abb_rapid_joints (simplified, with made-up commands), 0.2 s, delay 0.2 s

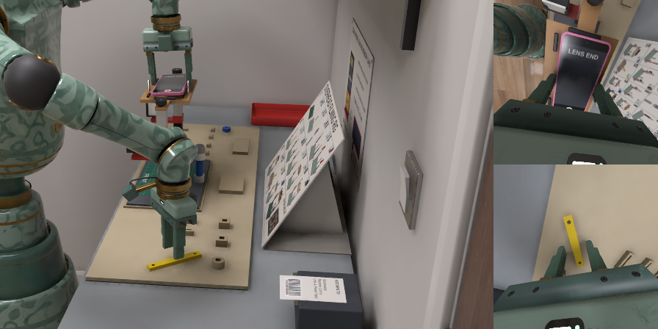R joints 92 53 -119 86 108 -68 18, 483 -362 45, 0 0 -100, -57 82 0, 38. L joints 105 18 -91 105 128 -108 32, 423 21 282, 9 -1 -100, 100 0 9, 73. Torso joints 357. Base. Camera 656 -1549 741, -3 92 -39, 100 5 4
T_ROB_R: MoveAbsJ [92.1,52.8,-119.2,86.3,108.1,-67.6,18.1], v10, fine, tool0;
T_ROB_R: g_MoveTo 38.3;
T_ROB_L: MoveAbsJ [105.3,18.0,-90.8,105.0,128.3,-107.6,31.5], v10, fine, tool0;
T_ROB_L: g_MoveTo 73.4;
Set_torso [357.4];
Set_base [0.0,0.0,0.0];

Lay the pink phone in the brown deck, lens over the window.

T_ROB_L: MoveAbsJ [105.1,18.4,-90.4,104.9,129.5,-107.5,30.9], v10, fine, tool0;
T_ROB_L: g_MoveTo 63.3;
Set_base [0.0,0.1,0.0];
